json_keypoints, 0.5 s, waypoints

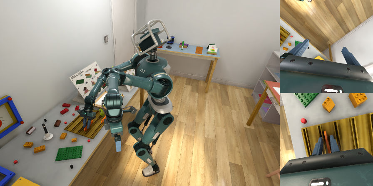R 566 83 32, 25 36 -90, 82 -57 0, 24. L 390 546 363, 0 0 -100, 0 100 0, 110. Base. Camera 438 1042 932, -25 -80 -55, -96 28 3
{"right": {"points": [536.2, 39.3, 140.2, 548.1, 95.4, 32.5, 584.0, 70.6, 32.4]}, "left": {"points": [390.0, 545.5, 483.5, 390.1, 610.5, 363.5, 390.0, 480.5, 363.4]}, "base": [0.0, 0.0, 0.000]}

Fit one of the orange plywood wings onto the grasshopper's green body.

{"right": {"points": [536.4, 38.7, 140.2, 557.8, 88.1, 32.5, 574.3, 76.8, 32.4]}, "left": {"points": [389.9, 545.6, 483.5, 390.0, 610.6, 363.5, 389.9, 480.6, 363.5]}, "base": [-0.3, -0.3, 0.000]}
